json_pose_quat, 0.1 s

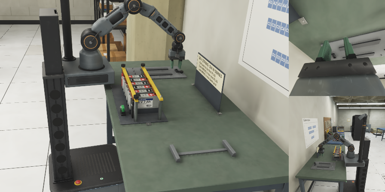R 581 -66 109, -1 0 -100, -98 19 1, 38. Base. Camera -169 -1730 739, 28 86 -42, 95 -30 4
{"arm": {"position": [0.581, -0.066, 0.109], "rotation": [0.003, 0.635, -0.772, -0.002], "gripper": 0.038}, "base": [0.000, 0.000, 0.000]}

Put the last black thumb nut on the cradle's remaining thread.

{"arm": {"position": [0.618, -0.025, 0.097], "rotation": [0.002, 0.722, -0.692, 0.000]}}
